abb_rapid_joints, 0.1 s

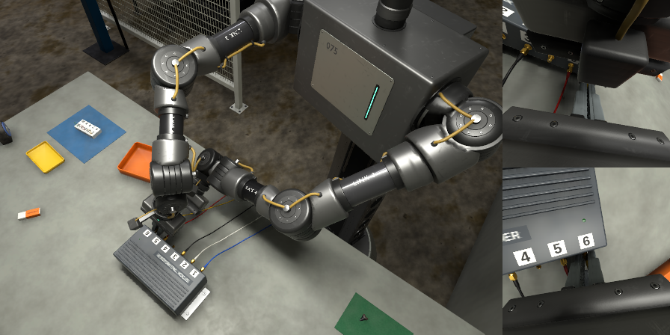R joints 90 0 -120 67 -68 -8 -38, 632 -116 898, 27 -22 -94, 28 -92 29, 8. L joints 58 -14 -99 65 -10 -86 -50, 604 -123 899, 87 12 -48, 27 -93 26, 2. Torso joints 805. Base. Camera 668 385 1786, -34 -48 -81, -82 57 0
T_ROB_R: MoveAbsJ [89.7,0.0,-120.4,67.3,-67.9,-8.0,-38.3], vmax, fine, tool0;
T_ROB_R: g_MoveTo 7.8;
T_ROB_L: MoveAbsJ [58.3,-13.7,-99.3,65.0,-10.3,-85.8,-49.7], vmax, fine, tool0;
T_ROB_L: g_MoveTo 1.5;
Set_torso [804.6];
Set_base [0.0,0.0,0.0];

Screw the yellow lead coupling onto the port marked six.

T_ROB_R: MoveAbsJ [88.0,11.7,-113.7,70.7,-57.3,0.1,-45.4], vmax, fine, tool0;
T_ROB_R: g_MoveTo 0.0;
T_ROB_L: MoveAbsJ [58.3,-13.7,-99.3,64.8,-10.2,-85.8,-49.7], vmax, fine, tool0;
T_ROB_L: g_MoveTo 0.3;
